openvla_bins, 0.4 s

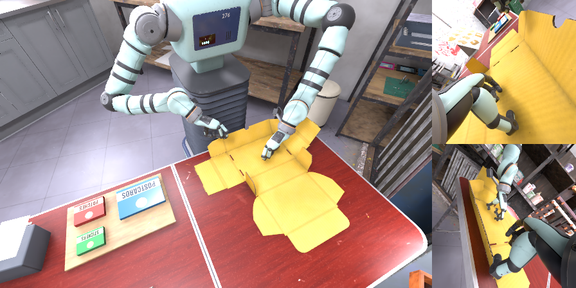R 8 -21 774, 28 72 64, 86 10 -50, 28, tips 13 11 91, 13 67 92, 5 37 62. L 212 44 798, 4 67 74, 71 -55 45, 29, tips 13 -11 90, 13 -67 91, 5 -37 62. Base. Camera 636, -5 -66 -75

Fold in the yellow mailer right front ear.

128 129 129 128 128 128 91 128 128 128 128 128 128 128 128 128 128 128 128 128 128 128 100 128 128 128 128 127 128 128 128 128 128 128 128
